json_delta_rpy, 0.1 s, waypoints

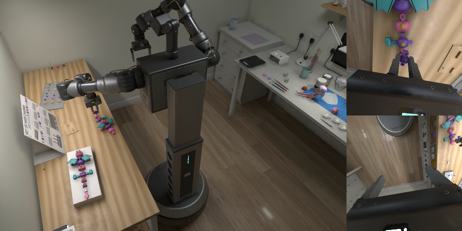R 456 34 417, 0 0 -100, 0 100 0, 110. L 458 428 73, -1 0 -100, -4 100 0, 22. Base. Camera -1025 538 1299, 66 -33 -68, -45 -89 0

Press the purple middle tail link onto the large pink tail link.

{"right": {"position": {"x": 0.1, "y": -0.2, "z": 0.0}}, "left": {"position": {"x": 49.5, "y": 9.7, "z": -28.7}, "rotation": {"roll": 0.3, "pitch": -0.3, "yaw": 13.0}, "grip": 0.00}, "base": {"forward": 0.0, "left": 0.0, "turn_left": -0.1}}
